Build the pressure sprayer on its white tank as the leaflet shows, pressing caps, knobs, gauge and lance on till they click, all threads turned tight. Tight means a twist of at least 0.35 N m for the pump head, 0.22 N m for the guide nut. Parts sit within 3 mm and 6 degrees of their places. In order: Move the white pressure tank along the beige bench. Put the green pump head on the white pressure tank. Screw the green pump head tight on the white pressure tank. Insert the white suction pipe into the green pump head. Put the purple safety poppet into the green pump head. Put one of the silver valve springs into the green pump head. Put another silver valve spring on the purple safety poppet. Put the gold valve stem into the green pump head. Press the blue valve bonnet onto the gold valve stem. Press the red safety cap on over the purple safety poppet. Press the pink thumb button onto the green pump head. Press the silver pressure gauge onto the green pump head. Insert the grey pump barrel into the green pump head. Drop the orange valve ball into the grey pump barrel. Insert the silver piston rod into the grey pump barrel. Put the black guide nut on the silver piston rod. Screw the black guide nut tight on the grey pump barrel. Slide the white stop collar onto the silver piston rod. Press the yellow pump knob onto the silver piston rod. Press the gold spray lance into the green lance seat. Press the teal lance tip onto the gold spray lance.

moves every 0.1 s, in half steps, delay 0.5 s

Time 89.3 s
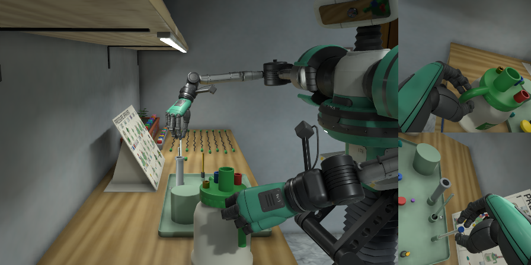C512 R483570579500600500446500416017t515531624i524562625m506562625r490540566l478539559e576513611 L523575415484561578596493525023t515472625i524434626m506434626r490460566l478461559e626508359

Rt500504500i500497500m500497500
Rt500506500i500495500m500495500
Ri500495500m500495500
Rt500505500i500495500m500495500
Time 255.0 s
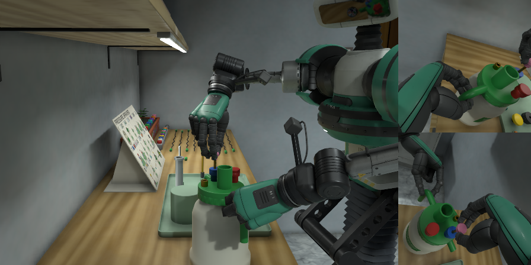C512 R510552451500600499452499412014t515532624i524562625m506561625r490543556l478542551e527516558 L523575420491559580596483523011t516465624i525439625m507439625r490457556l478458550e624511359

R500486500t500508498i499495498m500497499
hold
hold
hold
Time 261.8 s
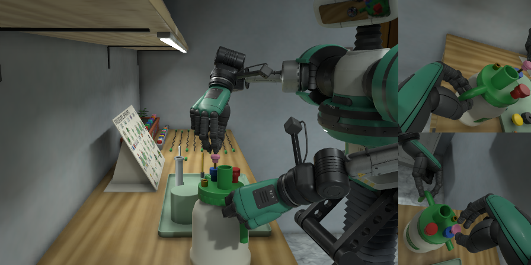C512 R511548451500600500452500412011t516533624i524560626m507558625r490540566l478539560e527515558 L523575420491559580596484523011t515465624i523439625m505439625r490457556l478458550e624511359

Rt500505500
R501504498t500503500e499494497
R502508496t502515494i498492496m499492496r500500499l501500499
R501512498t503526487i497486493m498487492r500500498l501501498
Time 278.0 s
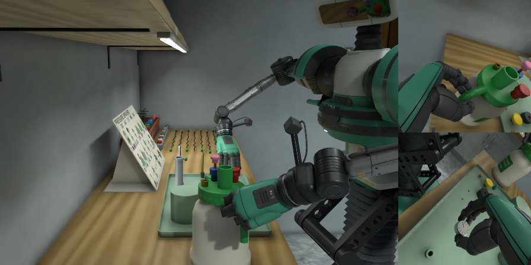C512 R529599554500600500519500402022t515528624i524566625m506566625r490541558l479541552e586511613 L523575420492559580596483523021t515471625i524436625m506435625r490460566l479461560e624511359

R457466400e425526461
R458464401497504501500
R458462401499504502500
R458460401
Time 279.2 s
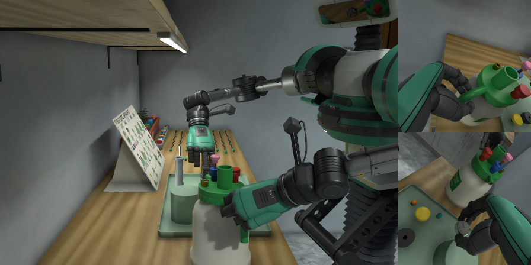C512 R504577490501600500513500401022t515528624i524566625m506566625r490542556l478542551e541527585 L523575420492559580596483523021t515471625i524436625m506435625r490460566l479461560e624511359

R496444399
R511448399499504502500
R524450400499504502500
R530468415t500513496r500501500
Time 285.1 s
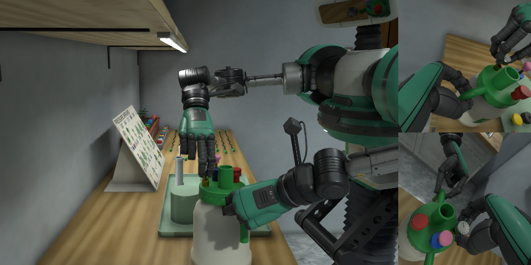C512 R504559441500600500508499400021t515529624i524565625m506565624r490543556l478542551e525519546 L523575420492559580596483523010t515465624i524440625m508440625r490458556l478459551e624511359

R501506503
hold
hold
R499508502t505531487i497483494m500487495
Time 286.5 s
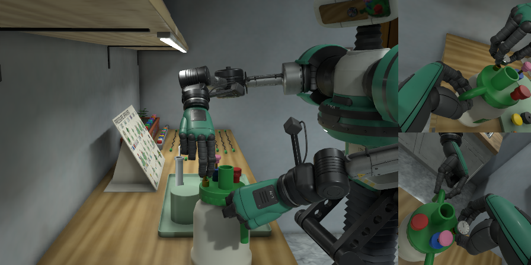C512 R504559441500600499508499400021t515530624i524565625m507565625r490543556l478542551e525519546 L523575420492559580596483523010t514465624i523440625m505440625r490457556l478459551e624511359

R500504500
R500506500
hold
R500506500
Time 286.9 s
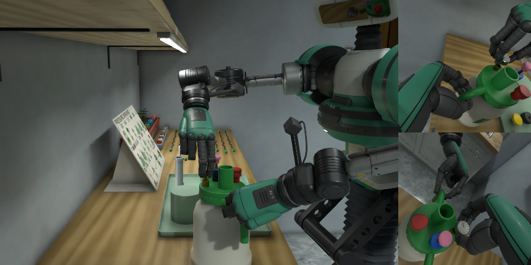C512 R504559441500600500508500400021t515529624i524565625m507565625r490543556l478542551e525519545 L523575420492559580596483523010t514465624i523440625m505440625r490457556l478459551e624511359

R499504502
R500502504
hold
hold
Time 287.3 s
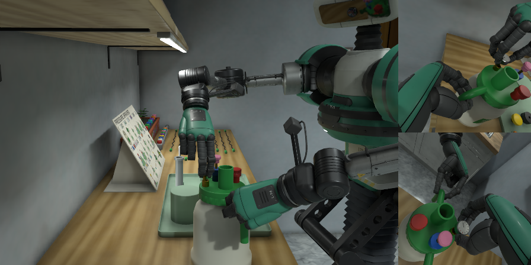C512 R504559441500600500508500400021t515529624i524565625m507565625r490543556l478542551e525519545 L523575420492559580596483523010t514465624i523440625m505440625r490457556l478459551e624511359

R501500503
R502502505
R500504504
R499506502
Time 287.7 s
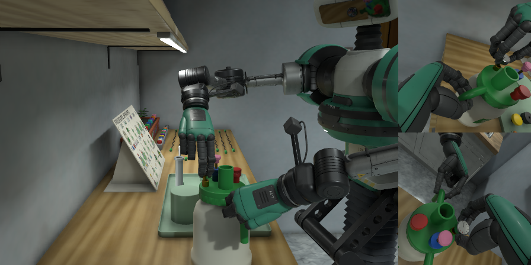C512 R504559441500600500508500400021t515530624i524565625m507565625r490543556l478542551e525519545 L523575420492559580596483523010t514465624i523440625m505440625r490457556l478459551e624511359

R500506500
R500506500
hold
R503502499
R503504499
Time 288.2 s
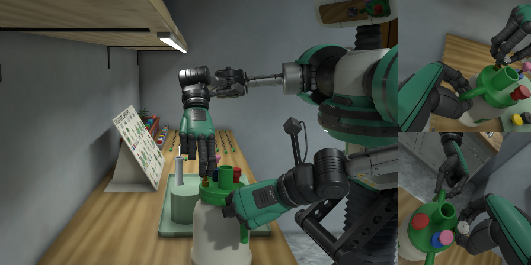C512 R504559442500600500508500400021t515530624i524566625m507565625r490543556l478542551e525519546 L523575420492559580596483523010t514465624i523440625m505440625r490457556l478459551e624511359

R502502496
hold
R501498498
R502502501
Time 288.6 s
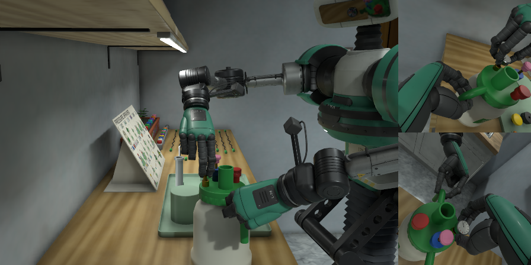C512 R505559441500600500508500400021t515530624i524565625m507565625r490543556l478542551e525519546 L523575420492559580596483523010t514465624i523440625m505440625r490457556l478459551e624512359

R502506501502500501500
R502510501
R500510500503500499500
R500510500
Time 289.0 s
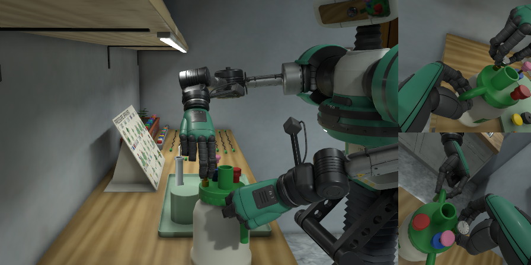C512 R505560441500600500508500400021t515529624i524565625m507565625r490543556l478542551e525520545 L523575420492559580596483523010t514465624i523440625m505440625r490457556l478459551e624511359

R500508500
R500510500502500501500
hold
R499512502 Lt505469485i498517493m500515493
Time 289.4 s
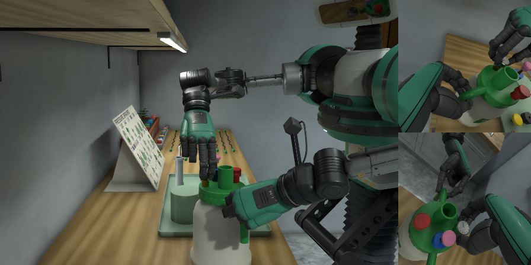C512 R505561441500600501508501400021t515529624i524565625m507565625r490543556l478542551e525520545 L523575420492559580596483523010t514465624i523440625m505440625r490457556l478459551e624511359

hold
R501510503
hold
R499510502501500498500
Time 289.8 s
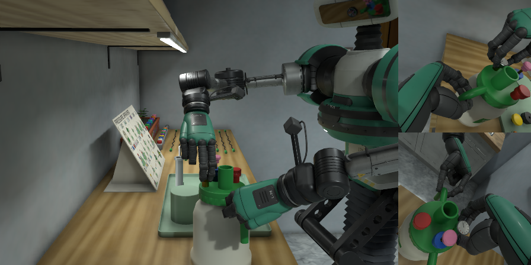C512 R505562441500600502508501400021t515529624i524565625m507565625r490543556l478542551e525520545 L523575420492559580596483523010t514465624i523440625m505440625r490457556l478459551e624511359

R500500500500500500500 L500500500
hold
hold
hold
hold
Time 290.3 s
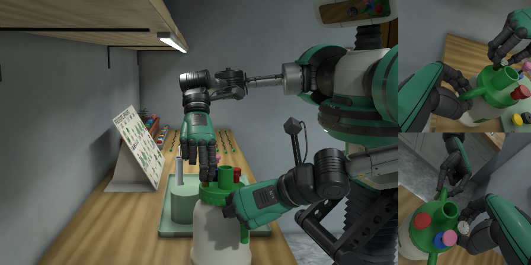C512 R505562441500600501508501400021t515529624i524565625m507565625r490543556l478542551e525520545 L523575420492559580596483523011t514466624i524440625m505440625r490457556l478459551e624511359

hold
Rt507546474i496473488m498478488
R500506500t509554464i495468485m498473485
R500512500t509555462i498466483m501472484
R497516501t504555462m503476487
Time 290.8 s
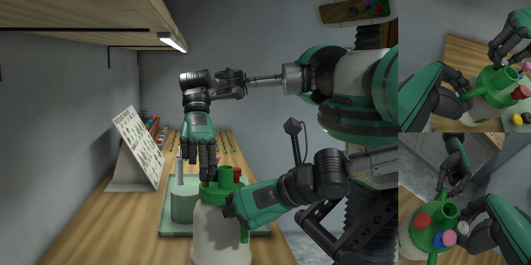C512 R505561441500600501508501400021t515529624i524565625m507565625r490543556l478542551e525520545 L523575420492559580596483523011t514466624i524440625m505440625r490457556l478459551e624511359

R502520501m501477487
R504524502
R504528502
Rt504555460i495468485m500475485
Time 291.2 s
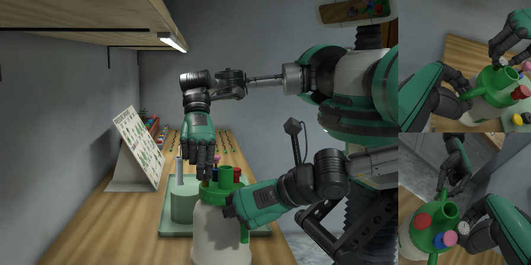C512 R505562441500600501507501400018t521530624i519566625m503561623r490543556l478542551e526520545 L523575420492559580596483523011t514466624i524440625m505440625r490457556l478459551e624511359

R502526501
hold
hold
R503516503t501546474i496476490m500481490 Lt503476490i498513495m500512495
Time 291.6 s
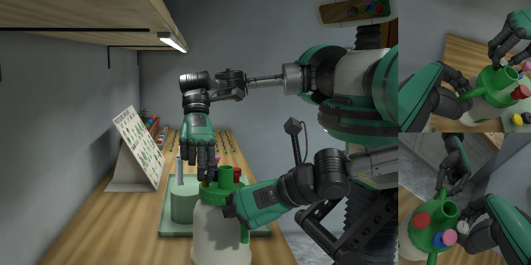C512 R505562441500600500507500400018t521530624i524565625m504561623r490543556l478542551e526521545 L523575420491559580596483523011t514466624i524440625m505440625r490457556l478459551e624511359

R501506503t500518495i499491498m500493498 Lt501491498i499504499m500504499
R501506503t500499500i501500500m500499500 Lt500501500i500499500m500499500
R502506501t500499500i501501500m500501500 Lt500501500i500499500m500499500
R503502503t500499500i500502500 Lt500501500i500498500m500498500
R501492503t500499500i500502500m500502500 Lt500501500i500498500m500498500
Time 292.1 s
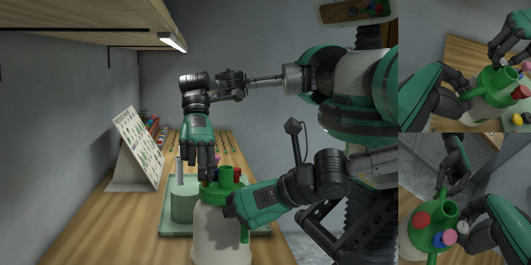C512 R504562441500600500507500400019t522530624i523565625m505561623r490543556l478542551e526521545 L523575420491559580596483523011t514466624i524440625m505440625r490457556l478459551e624511359

R502482501t499494500i500505500m500505500r500499501l500499501 Lt500502500i500497500m499497500
R499472502t495490500i500509500m501513501r500500503l500500503
R495462513t494493500i499507500m501512501r500498506l500499504 Lt500502500i500499500m500499500r500501502l500501501
R487458531500502500500t495497500i499503500m501505501r500499503 Lm501500500r500502506l501502505
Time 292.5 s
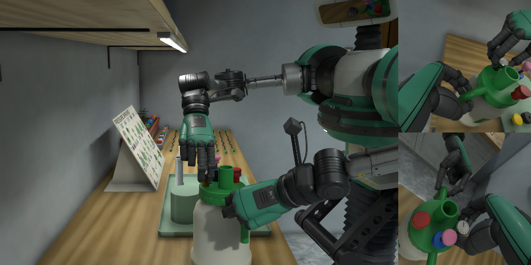C512 R504563441500600501507501400024t523527624i524567625m505563624r490543556l478542551e526521545 L523575420492559580596483523015t514468624i524439625m505438625r490457556l478459551e624511359

R479472563500506500500t497500500i500499500r500497504l501497504e504486554 Lr500501505l500501504
R472492590500508500500r500498503l501498503e510494575 Lt501500500m501500500r500501503l501501506
R468506606500510500500i500499500r500499503l501499503e518504587 Lr500500502
R469512608500510500500r500500502e525508588 Lr500500502l501501504
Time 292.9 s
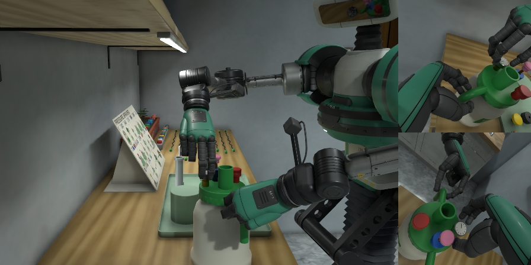C512 R504558442500600501508501400042t518518624i524576625m506575624r490542560l478541554e525519545 L523575420492559580596483523020t514471624i524436625m505435626r490457556l478459551e624511359

R471518607501510498500e529510583 Lr500500502l500500502
R474522606501510498500r500501501l500500501e534510581 Lr500500502
R477522605501510498500r500501501 Lr500500502
R478522606502510501500
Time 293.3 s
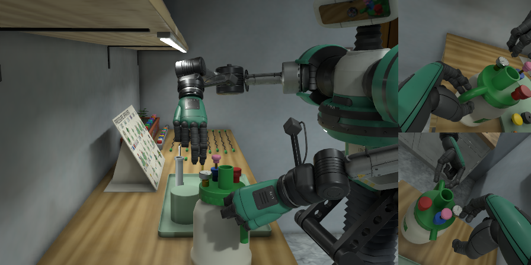C512 R499555458500600501502501400042t516518624i524575625m506575625r490539564l479539558e527518559 L523575420492559580596483523021t515471624i524436625m506435626r490459562l479461557e624511359

R479520608502510501500 Lr500501501
R481520609500512500500 Lr500501501
R482520607501510498500
R482518607501510498500e547494554
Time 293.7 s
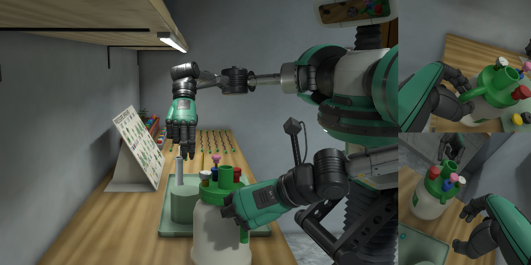C512 R493559480500600501495501400042t516518624i524575625m506575625r490540566l479539560e534520576 L523575420492559580596483523021t515471624i524436625m506435626r490459564l478461559e624511359

R484516608501510498500e549490550
R483512610500510500500e548490546
R483508610502510501500
R483508610502510501500
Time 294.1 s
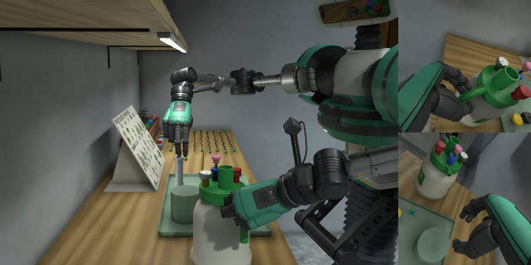C512 R489563502500600501487501401042t516518624i524575625m506575625r490540566l479539560e544521589 L523575420492559580596483523021t515471624i524436625m506435626r490460566l478461559e624511359

R479508608500510500500
R480512602500510500500
R485524574501508498500
R492530540
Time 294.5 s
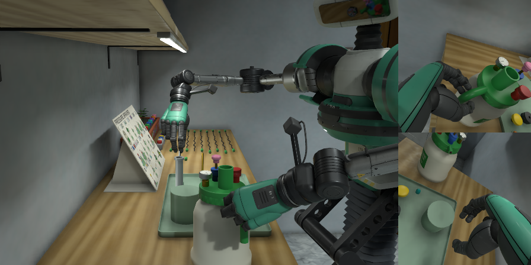C512 R485566524500600501480501402042t516518624i524575625m506575625r490540566l479539560e554519599 L523575420492559580596483523021t515471624i524436625m506435626r490460566l478461559e624512359

R497524514
R498508504
hold
hold
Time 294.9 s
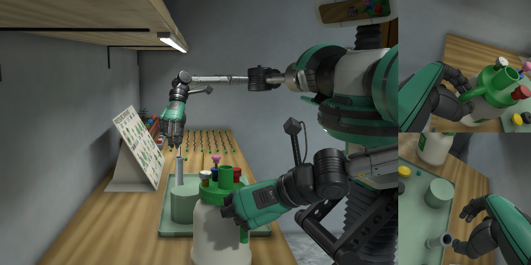C512 R481568544501600501474501403042t516518624i524575625m506575625r490540566l479539560e560519603 L523575420492559580596483523021t515471624i524436625m506435626r490460566l478461559e624512359

hold
R503508497499500502500 L502498501500504500500
R505516493 L503498499500506500500
R509522493 L503498499500506500500
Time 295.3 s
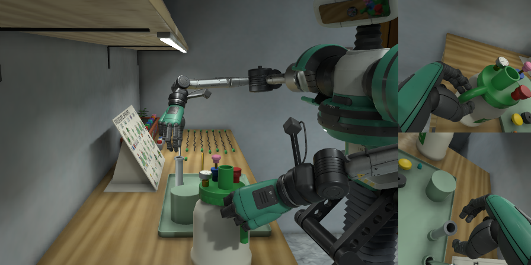C512 R481572546501600501474501404042t516518624i524575625m506575625r490540566l479539560e560520603 L523575420492559580596483523021t515471624i524436625m506435626r490460566l478461559e624511359

R510526491499500502500
R509530495
R506530496
R503524499
R503518499
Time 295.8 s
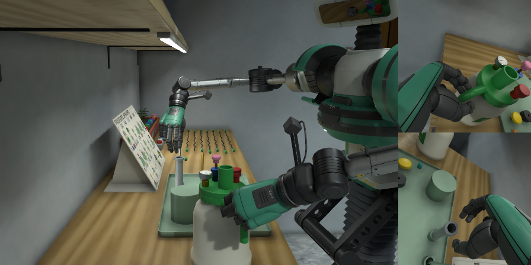C512 R482573545500600501474501404042t516518624i524575625m506575625r490540566l479539560e561520604 L523575420494559580596483520021t515471624i524435625m506435626r490460566l478461559e624512359

R500508500
hold
hold
hold
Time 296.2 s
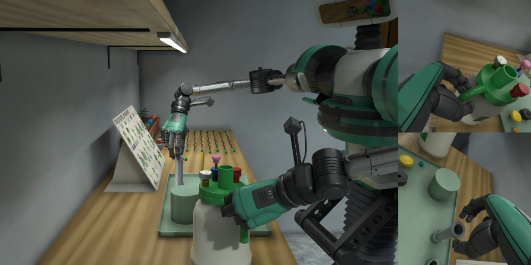C512 R483579544499600500474500404042t516518624i524575625m506575625r490540566l479539560e562521604 L523575420495559580597483519021t515471624i524435626m506435626r490460566l478461559e624512359

Rt499505500i500495500m500496500
hold
Rt500504500i500495500m500496500
Rt500504500i500495500m500496500
Ri500495500m500496500
Rt500501500i500498500m500496500
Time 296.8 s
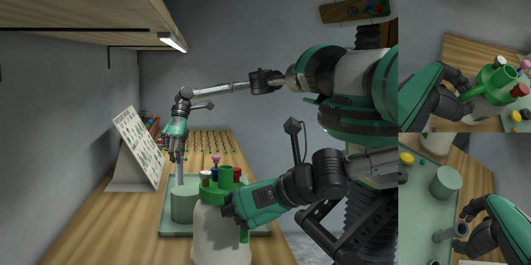C512 R483581544499600500473500404041t515518624i524575625m506575625r490540566l479539560e562521604 L523575420495559580597483519021t515471624i524435626m506435626r490460566l478461559e624512359

Rt500499500i500501500m500496500
Rm500495500
Rt501507499i499496499m500499499l500500499 Li499500500
Rt501514497i499493498m500498498r500500497l501500497
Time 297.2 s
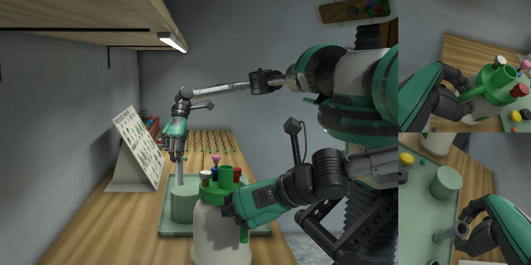C512 R483581544499600500474500404030t515524624i524568625m506569625r490540566l479539560e562521604 L523575420495559580597483519021t515471624i524435626m506435626r490460566l478461559e624512359

R500496500t501510498i500495499m500499499
R500488500t501509498i500495499m500497499r500500497l501501497
R500470500t501511498i499494499m500495499r500500497l501500497 Li501500500
R500448500i499493498m500494498r500500497l500500498
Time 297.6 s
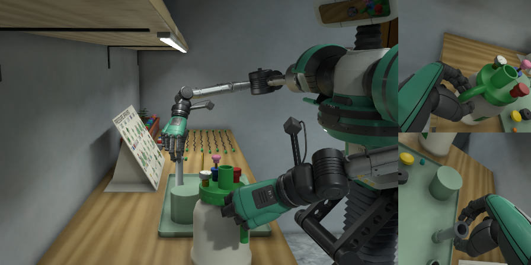C512 R483581544499600500474500404030t515522624i524568626m506566625r490540566l479539560e562521604 L523575420495559580597483519021t515471624i524435626m506435626r490460566l478461559e624512359

R506430485t501512497r500500497l500500498
R513426462500502500500t501513497i499492498r500500497l500500498e497480501
R525432434500504500500l500501498e493484497
R532442416500506500500r499501498l500501498e491486496
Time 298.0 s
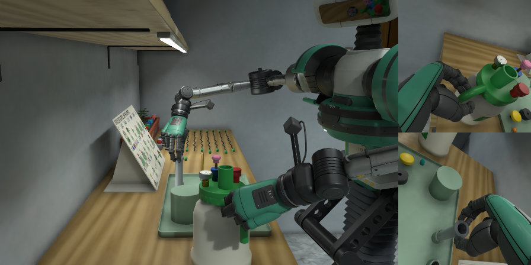C512 R483580544499600500474500404027t515525624i524567625m506567625r490540563l479539556e562521604 L523575420495559580597483519021t515471624i523435626m506435626r490460566l478461559e624512359

R540450408498508499500t501514497m499494498
R542454407498510499500r500501499l500501499
R544452408500510500500r500501499
R544450408501508498500t502515496l500501499
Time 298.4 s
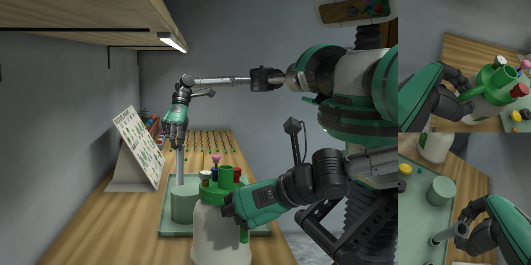C512 R485566539499600500473500404026t515525624i524567625m507566625r491540559l479539553e562518604 L523575420495559580597483519021t515471624i524435626m506435626r490460566l478461559e624512359

R545448410498508499500t502516496i498491498m500493498r500501499
R545446412498510499500r500501499
R546444413500510500500t502516496m500492497r500501499e456482465
R545442412500508500500e452476459
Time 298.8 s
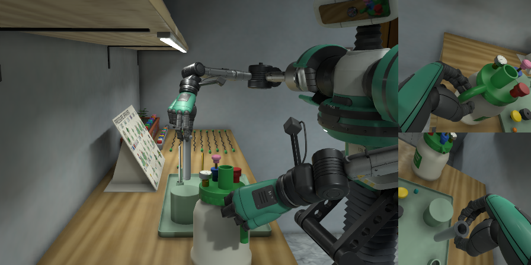C512 R493556520499600500467500406026t515525624i524567625m506566625r490541557l478541552e558516602 L523575420495559580597483519021t515471624i524435626m506435626r490460566l478461559e624512359

R545442412500508500500
R542442413498510499500
R540442413498510499500
R538440412498508499500
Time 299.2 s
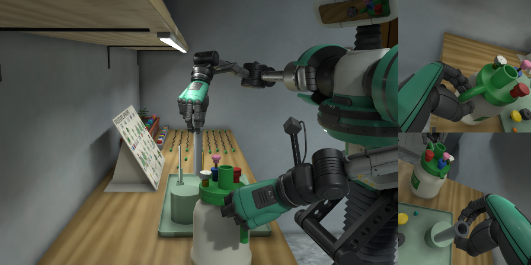C512 R502545502500600500461500408026t515525624i524566625m506566625r490542556l478542551e550514596 L523575420495559580597483519021t515471624i524435626m506435626r490460566l478461559e624512359

R535440410500508500500
R529442408500510500500e459450410
R522446403500508500500e466448404
R515450400498506499500e473454402
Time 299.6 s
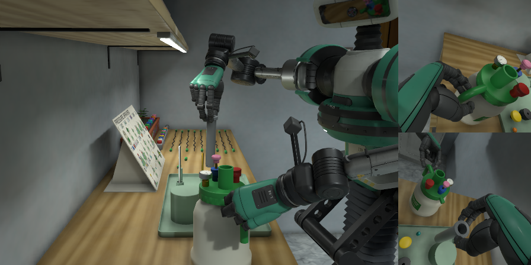C512 R511534485500600500456500410026t515525624i524566625m506566625r490543556l478542551e539509585 L523575420495559580597483519021t515471624i524435626m506435626r490460566l478461559e624512359

R503460398t500517496e477464398
R489474396e487472400
R481494410
R481514440
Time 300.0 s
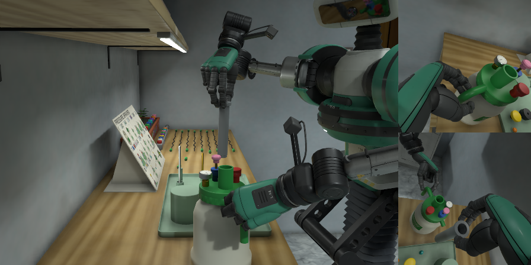C512 R518522466500600500450500413026t515525624i524566625m506566625r490543556l478542551e531499567 L523575420495559580597483519021t515471624i524435626m506435626r490460566l478461559e624512359

R486522471
R492518493
R498510499
R501506503
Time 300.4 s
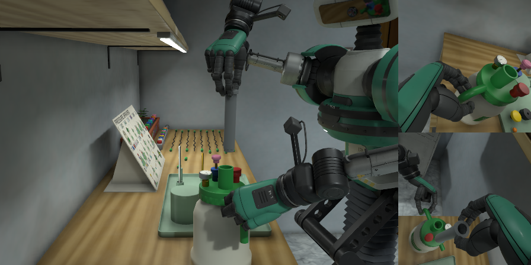C512 R518515445501600500449501414026t514525624i524566625m506566625r490543556l478542551e528493547 L523575420495559580597483519021t515471624i524435626m506435626r490460566l478461559e624512359

hold
hold
R500500500
hold
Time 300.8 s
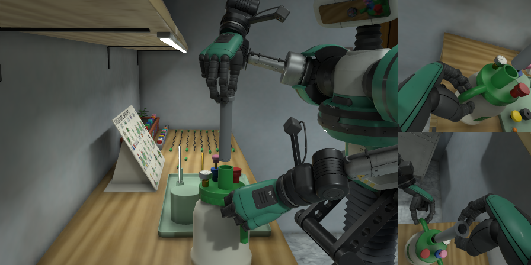C512 R516519439501600500449500414026t514525624i524566625m506566625r490543556l478542551e527495543 L523575420495559580597483519021t515471624i524435626m506435626r490460566l478461559e624512359

hold
R504508500
R509516499
R507518499
R502514501500502500500
R500508500
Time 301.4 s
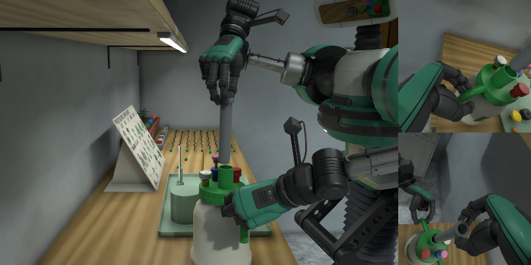C512 R516519439500600499449500414026t514525624i524566625m506566625r490543556l478542551e527495544 L523575420495559580597483519021t515471624i524435626m506435626r490460566l478461559e624512359

hold
hold
hold
hold
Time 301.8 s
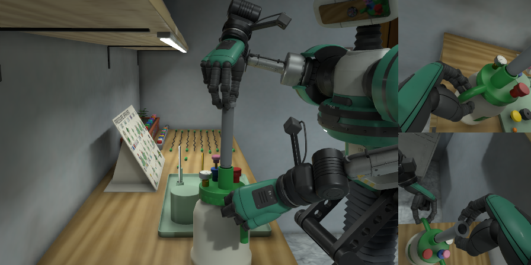C512 R517522439500600499449500414026t514525624i524566625m506566625r490543556l478542551e527497544 L523575420495559580597483519021t515471624i524435626m506435626r490460566l478461559e624512359

R502496501
R502498501
R502502501
R500506500
R500506500
R500504500
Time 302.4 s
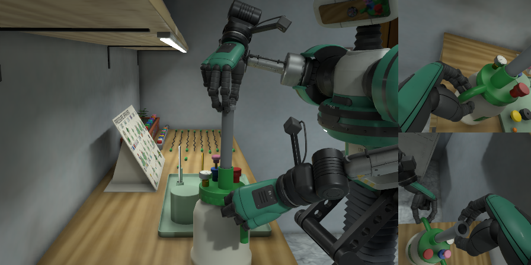C512 R517523439500600499448500415026t514525624i524566625m506566625r490543556l478542551e527497544 L523575420495559580597483519021t515471624i524435626m506435626r490460566l478461559e624512359

hold
hold
hold
R497510501
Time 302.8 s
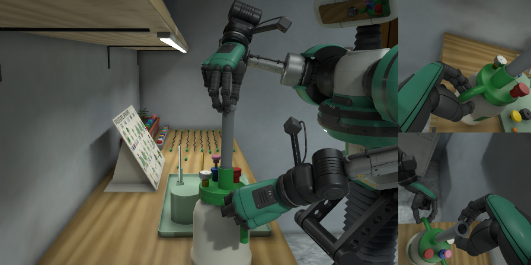C512 R517524439500600499448500415026t514525624i524566625m506566625r490543556l478542551e526497544 L523575420495559580597483519021t515471624i524435626m506435626r490460566l478461559e624512359

R497524501
R498532499
R498532499
R498534499
R500536500
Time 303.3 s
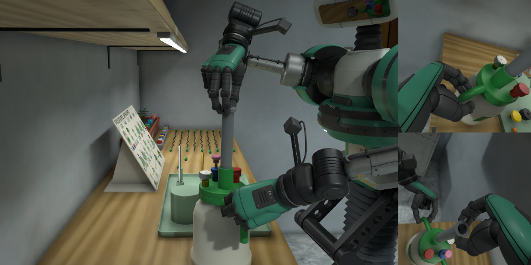C512 R517524439500600499448500415026t514525624i524566625m506566625r490543556l478542551e526498544 L523575420495559580597483519021t515471624i524435626m506435626r490460566l478461559e624512359

R500530500
R499522502t502517495i498490497
hold
R500504500
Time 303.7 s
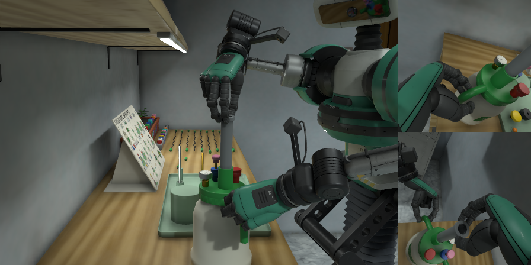C512 R516530439500600499448500415026t514525624i524566625m506566625r490543556l478542551e526501545 L523575420495559580597483519021t515471624i524435626m506435626r490460566l478461559e624512359

hold
hold
R503510499e501494498
R503524499e500502500
